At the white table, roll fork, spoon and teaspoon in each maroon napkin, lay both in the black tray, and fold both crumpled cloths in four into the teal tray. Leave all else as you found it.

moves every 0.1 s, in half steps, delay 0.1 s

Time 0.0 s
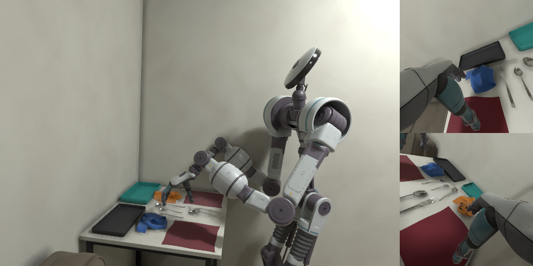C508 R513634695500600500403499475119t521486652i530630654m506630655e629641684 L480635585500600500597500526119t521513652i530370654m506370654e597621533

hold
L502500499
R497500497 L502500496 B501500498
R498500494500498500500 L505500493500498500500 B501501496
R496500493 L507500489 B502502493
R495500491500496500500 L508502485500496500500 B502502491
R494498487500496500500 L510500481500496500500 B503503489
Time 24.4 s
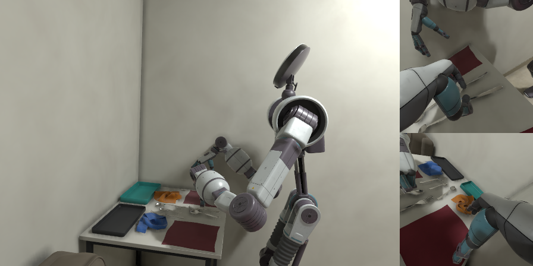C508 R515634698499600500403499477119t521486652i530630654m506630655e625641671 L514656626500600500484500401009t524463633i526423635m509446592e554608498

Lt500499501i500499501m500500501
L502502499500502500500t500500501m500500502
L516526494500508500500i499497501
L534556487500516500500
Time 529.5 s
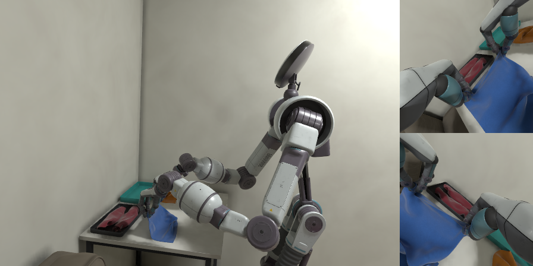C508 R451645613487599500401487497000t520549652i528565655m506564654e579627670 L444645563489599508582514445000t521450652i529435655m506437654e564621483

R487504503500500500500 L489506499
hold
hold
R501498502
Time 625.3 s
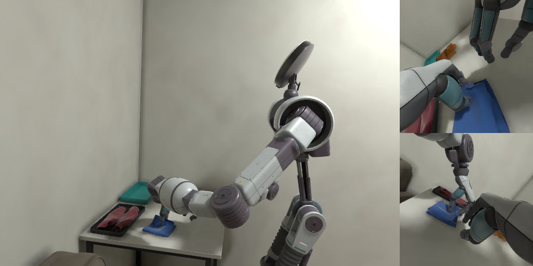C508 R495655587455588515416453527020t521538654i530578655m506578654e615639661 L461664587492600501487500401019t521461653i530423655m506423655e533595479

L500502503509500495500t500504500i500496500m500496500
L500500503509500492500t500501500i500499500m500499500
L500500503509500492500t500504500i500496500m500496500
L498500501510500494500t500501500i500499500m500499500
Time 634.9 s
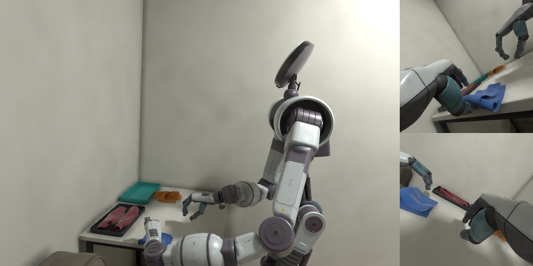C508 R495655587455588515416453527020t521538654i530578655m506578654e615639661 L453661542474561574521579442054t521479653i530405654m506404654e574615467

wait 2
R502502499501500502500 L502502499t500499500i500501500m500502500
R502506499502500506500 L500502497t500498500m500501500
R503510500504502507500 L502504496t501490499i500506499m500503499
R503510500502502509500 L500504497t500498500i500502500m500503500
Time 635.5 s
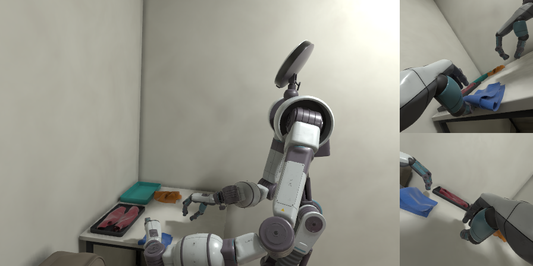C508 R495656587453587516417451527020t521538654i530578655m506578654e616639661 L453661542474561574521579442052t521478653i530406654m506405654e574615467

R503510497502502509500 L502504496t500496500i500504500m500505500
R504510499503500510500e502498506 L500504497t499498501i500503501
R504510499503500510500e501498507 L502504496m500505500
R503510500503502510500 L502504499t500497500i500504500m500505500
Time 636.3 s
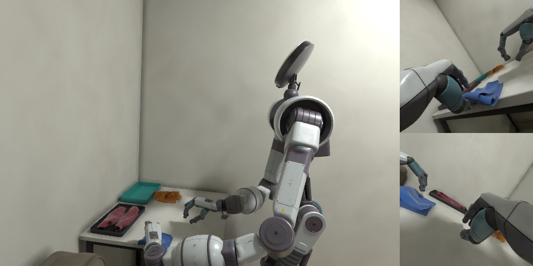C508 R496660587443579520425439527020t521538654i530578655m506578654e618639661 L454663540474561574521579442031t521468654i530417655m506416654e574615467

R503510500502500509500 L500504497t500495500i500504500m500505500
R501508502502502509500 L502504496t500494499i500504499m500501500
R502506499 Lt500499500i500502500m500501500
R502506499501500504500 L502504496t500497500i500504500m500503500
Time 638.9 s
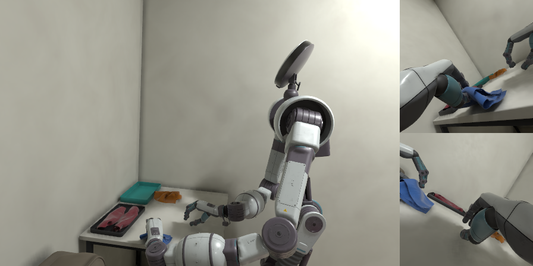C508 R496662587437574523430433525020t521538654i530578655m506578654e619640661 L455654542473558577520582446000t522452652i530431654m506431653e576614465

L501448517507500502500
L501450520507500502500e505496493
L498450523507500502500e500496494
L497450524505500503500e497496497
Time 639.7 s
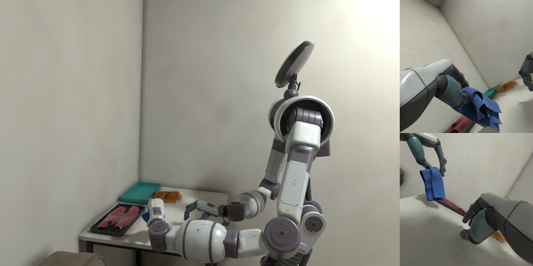C508 R496662587437574523430433525020t521538654i530578655m506578654e619639661 L454633552471550582517586453000t522452652i530431654m506431653e577614465

L491456529504500502500e495514522
L492460528507500502500e492508515
L494470524e492504509
L496478517
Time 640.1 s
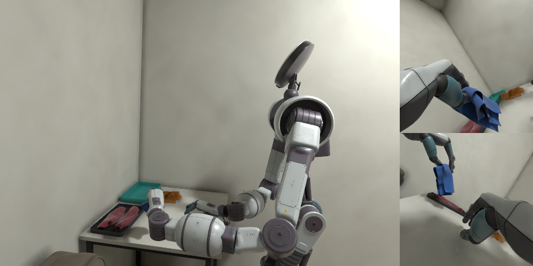C508 R496662587437574523430433526020t521538654i530578655m506578654e619640661 L453625558471548583517588455000t522452652i530431654m506431653e576616468

L497484508501500502500
hold
hold
hold
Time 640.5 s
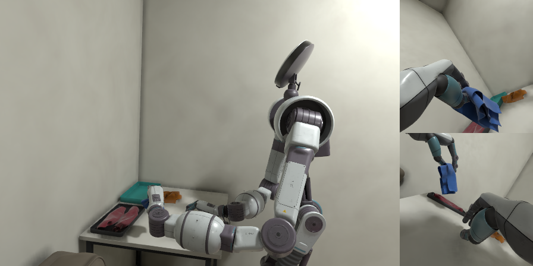C508 R496662587437574523430433525020t521538654i530578655m506578654e619639661 L452623559471547583516588456000t522452652i530431654m506431653e575616468

hold
hold
hold
hold
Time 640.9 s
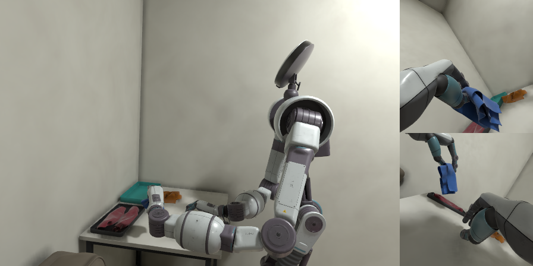C508 R496662587437574523430433525020t521538654i530578655m506578654e619639661 L452623559471547583516588456000t522452652i530431654m506431653e575616468

hold
hold
hold
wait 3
R500498500 L498494513495500497500
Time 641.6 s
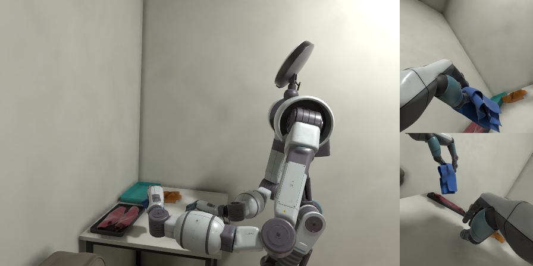C508 R496662587437574523430433525020t521538654i530578655m506578654e619639661 L452623559471547583516588456000t522452652i530431654m506431653e575616468

R500494500 L495486531489500496500
R500488500 L492476546482500494500
R500488500 L490472556478500493500
R500488500 L488470557478500493500e445446466
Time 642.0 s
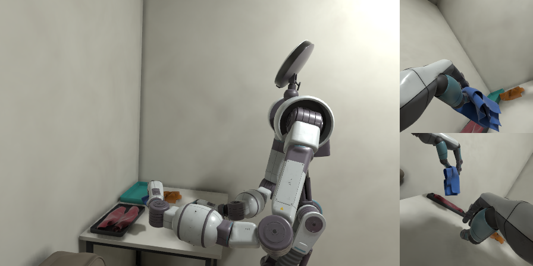C508 R496660587437574523430433525020t521538654i530578655m506578654e619639661 L451620567473557577520582446000t522452652i530431654m506431653e569611464

R500488500 L490470559478500493500e439440468
R500488500 L490474556478500493500
R500486500 L492472552479500494500
R501490502 L494480542483500496500
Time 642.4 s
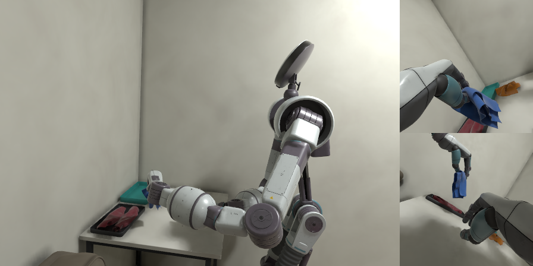C508 R496658587437574523430433525020t521538654i530578655m506578654e619639661 L448615578477570567524571434000t522452652i530431654m506431653e557599459

R500494500 L495484531489500496500
R500498500 L497492515495500497500
hold
hold
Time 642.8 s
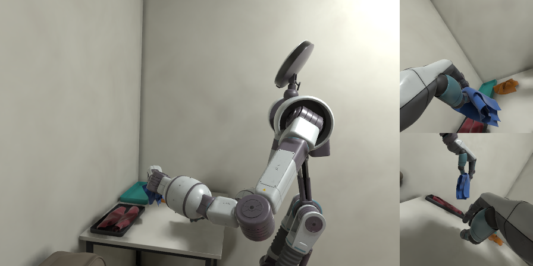C508 R496657587437574523430433525020t521538654i530578655m506578654e619640661 L448613582478574563525567430000t522452652i530431654m506431653e552594459

L500498500
hold
hold
hold
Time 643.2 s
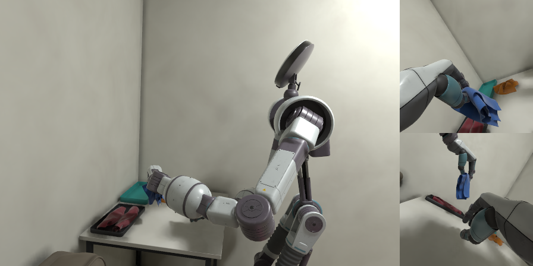C508 R496657587437574523430433525020t521538654i530578655m506578654e619640661 L448613582478574563525567430000t522452652i530431654m506431653e551594459

hold
B504500500
B515500500
B530500500
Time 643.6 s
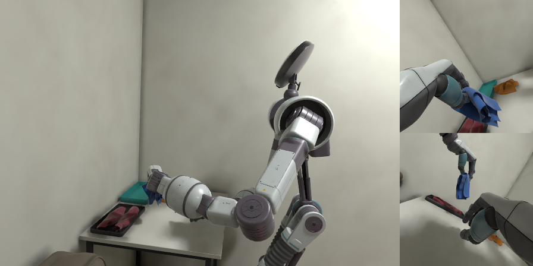C508 R495656587437574523431433525020t521538654i530578655m506578654e617640662 L447612583478574564525567430000t522452652i530431654m506431653e549595459

B545500500
B555500500
B559500500
B556500500
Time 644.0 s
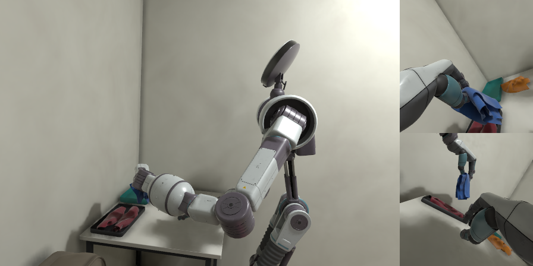C508 R473657591437574523430433525020t521538654i530578655m506578654e596639665 L425613586478574563525567430000t522452652i530431654m506431653e529594462

B548500500
B534500500
B518500500
hold
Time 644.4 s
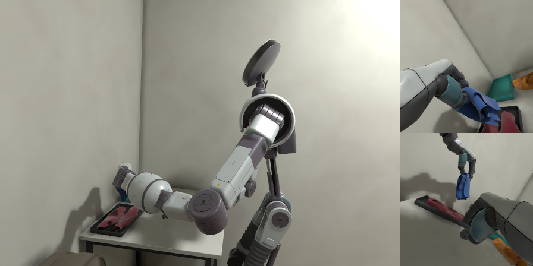C508 R457658594438575523430433526020t521538654i530578655m506578654e581639668 L408614589479574563526567430000t522452652i530431654m506431653e513594465

hold
hold
hold
hold
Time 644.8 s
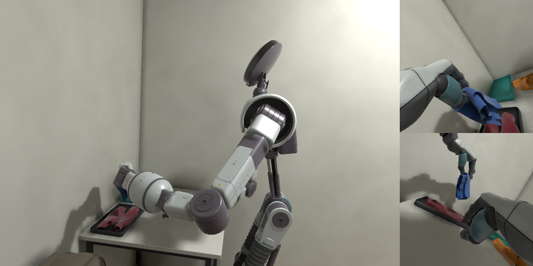C508 R459657593437574523430433525020t521538654i530578655m506578654e582640668 L411613589478574563525567430000t522452652i530431654m506431653e514594465

hold
hold
hold
hold
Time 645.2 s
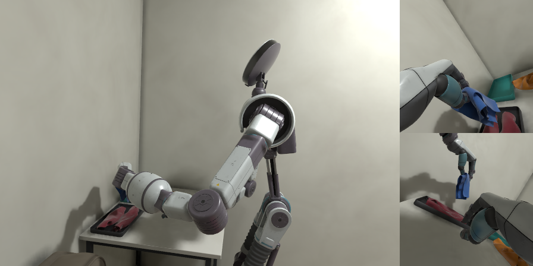C508 R459657593437574523430433525020t521538654i530578655m506578654e581640668 L410613589478574563525567430000t522452652i530431654m506431653e514594465

hold
hold
hold
hold
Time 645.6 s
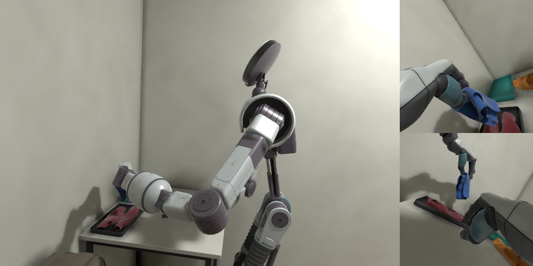C508 R459657593437574523430433525020t521538654i530578655m506578654e581640668 L410613589478574563525567430000t522452652i530431654m506431653e514594465

hold
hold
hold
hold
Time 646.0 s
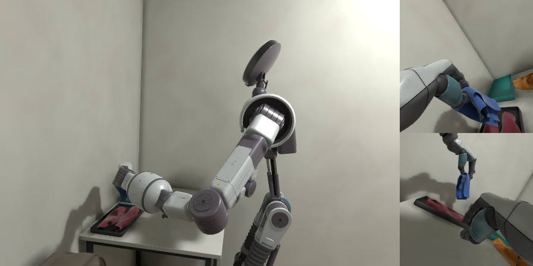C508 R459657593437574523430433525020t521538654i530578655m506578654e581640668 L410613589478574563525567430000t522452652i530431654m506431653e514594465

hold
hold
hold
R510502502500502500500 L498500520
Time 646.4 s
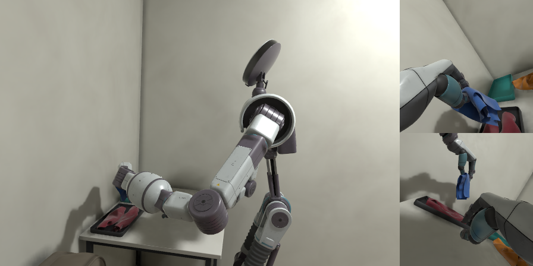C508 R459657593437574523430433525020t521538654i530578655m506578654e581640668 L410613589478574563525567430000t522452652i530431654m506431653e514594465

R520504504501504502500 L497500539
R529506507503504503500 L497500561
R535506507501504504500 L496500569501500502500
R539508509501506504500 L498502578e468510540
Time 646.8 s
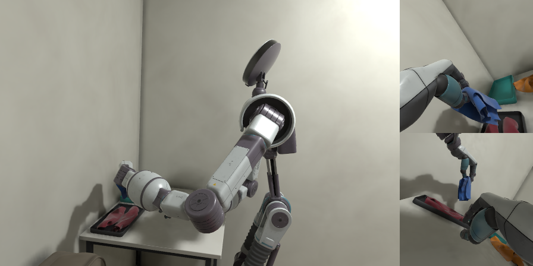C508 R464658595436573525432432527020t521538654i530578655m506578654e586640668 L409613600478574564525567430000t522452652i530431654m506431653e509597471

R539508509501508504500 L497502576e466506540
R538506507503506503500 L497502576501498502500e467504541
R536506509503506503500 L497504576e471508546
R536508509503506503500 L500504577501500502500e471508546
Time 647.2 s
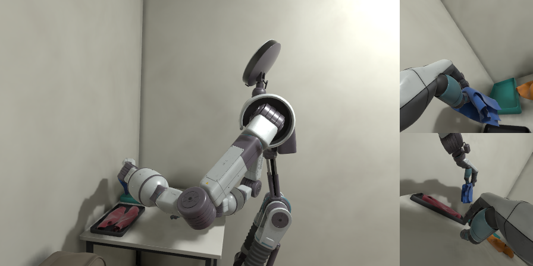C508 R472659597436571529435429529020t521538654i530578655m506578654e592640668 L408614616477573564525568431000t522452652i530431654m506431653e502598480

R533508508501506502500 L500504577e469506547
R526506506501504502500 L500504577501500502500e472506547
R518502503500504503500 L501502575e473504549
R511504501 L501506575e473504549
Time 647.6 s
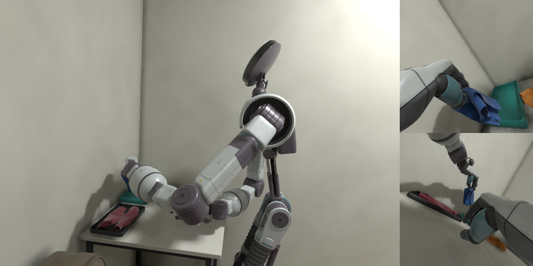C508 R478660598435570531438428531020t521538654i530578655m506578654e596640669 L408615632477573565524569432000t522452652i530431654m506431653e496599490

L503506574503500500500e475504550
L503506574e476504549
L504504576
L504508576
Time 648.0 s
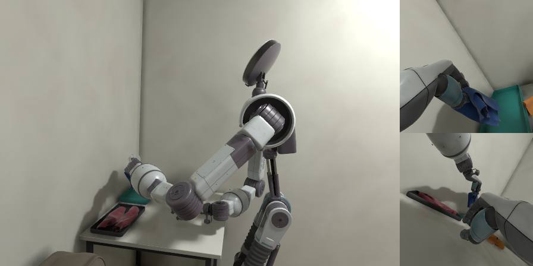C508 R478660598435569532438428531020t521538654i530578655m506578654e596640668 L409616648477572566524569432000t522452652i530431654m506431653e491600501

L504508576501498502500
L505510574
L505510574501500502500e484502558
L504510576
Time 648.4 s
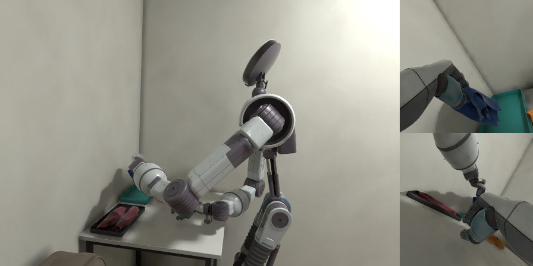C508 R478660598435569532438428531020t521538654i530578655m506578654e596640668 L410618665477571566524570433000t522452652i530431654m506431653e487601514

L504512576501500502500
L507518576
L505516574
L505512574501498502500
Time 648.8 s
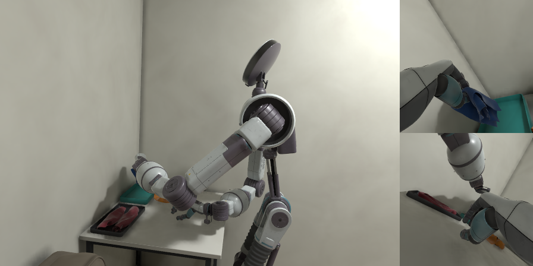C508 R478660598435569532438428531020t521538654i530578655m506578654e596640668 L411621679477571567524570433000t522452652i530431654m506431653e485603528

L505516574
L505518574
L505518574501500502500
L507518573
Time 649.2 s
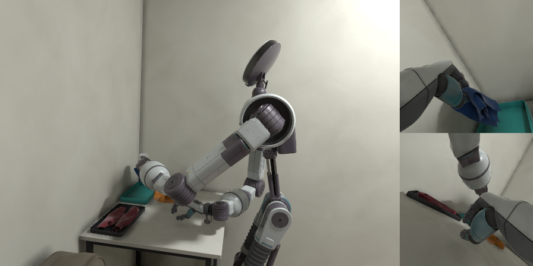C508 R478660598435569532438428531020t521538654i530578655m506578654e596640668 L412624695476570567524571434000t522452652i530431654m506431653e486604542

L508520572e506500571
L507518570e507498570
L508516564e513502568
L507516552e517504557
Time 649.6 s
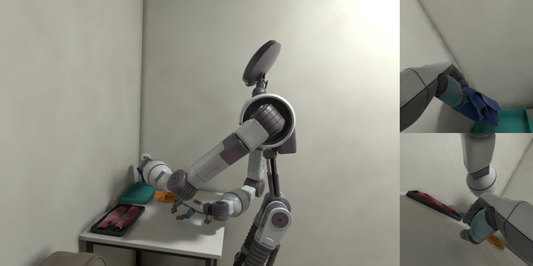C508 R478660598435569532438428531020t521538654i530578655m506578654e596640668 L414628711476570567523571434000t522452652i530431654m506431653e488604557

L504512536e512502542
L500504518e507500523
Le504502507
hold
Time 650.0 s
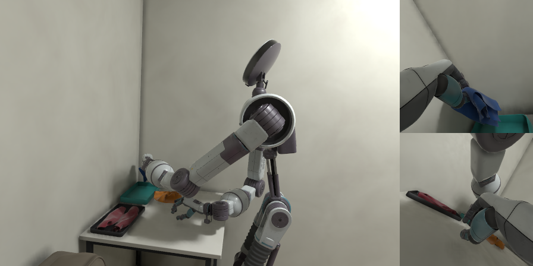C508 R478660598435569532438428531020t521538654i530578655m506578654e596640668 L414629715476570567523572434000t522452652i530431654m506431653e490605563

hold
hold
hold
hold
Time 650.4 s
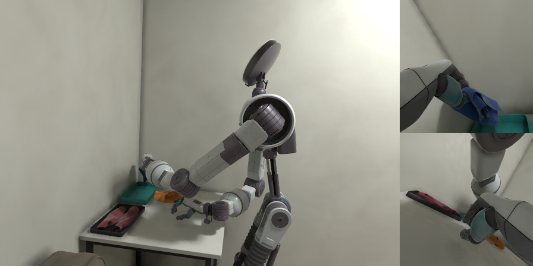C508 R478660598435569532438428531020t521538654i530578655m506578654e596640668 L414629714476570567523572434000t522452652i530431654m506431653e490605563

hold
hold
hold
L500508506503500500500e508504509
L499518508e517510520
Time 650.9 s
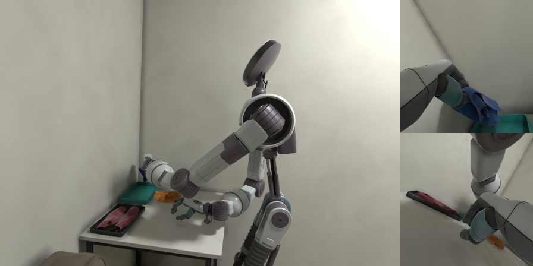C508 R478660598435569532438428531020t521538654i530578655m506578654e596640669 L414629714476570567523572434000t522452652i530431654m506431653e490605564

L499528511503500500500e526516528
L499530508504500502500e529518528
L498532504
L497530497501498502500
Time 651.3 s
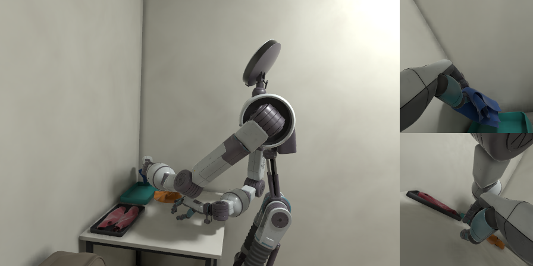C508 R478660598435569532438428531020t521538654i530578655m506578654e596640668 L414635716476568570523574436000t522452652i530431654m506431653e496608570

L498526488e513510502
L499528480e502506487
L496524477e497504481
L496526474e496504480
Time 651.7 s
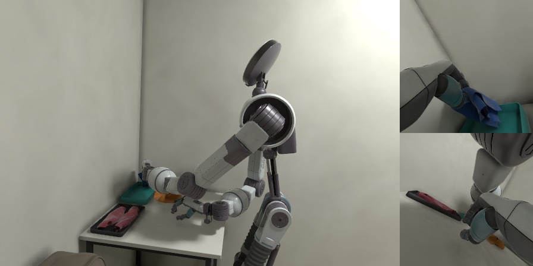C508 R478660598435569532438428531020t521538654i530578655m506578654e596640669 L413640714475567570523574437000t522452652i530431654m506431653e497610568

L496526474e492502478
L496522477e493500480
L496524477499502498500e497504484
L495524475e502508487
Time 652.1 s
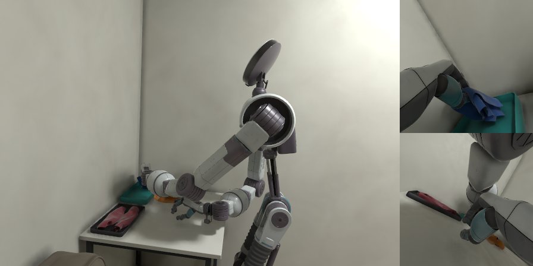C508 R478660598435569532438428531020t521538654i530578655m506578654e596640669 L412645709475567570523574437000t522452652i530431654m506431653e497611564

L496524477497500500500e505508488
L497524479e507506489
L499524480497500500500e505504490
L499528480497500497500
